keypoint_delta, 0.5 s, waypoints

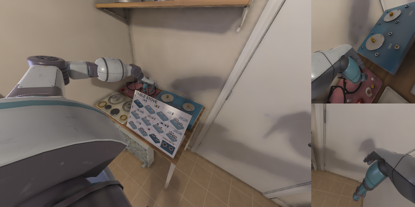R 651 441 162, 0 100 0, 71 0 71, 119, tips 21 -14 152, 30 130 154, 6 130 155. L -66 557 781, -10 99 8, -89 -5 -46, 10, tips 21 -36 153, 23 -80 155, 9 -54 93. Base. Head 45 42. Camera 688, 0 67 74, 100 0 0

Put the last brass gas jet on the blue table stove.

R500500500 L428524507489498513502501503t500500499i500500500m500500499 B500500500
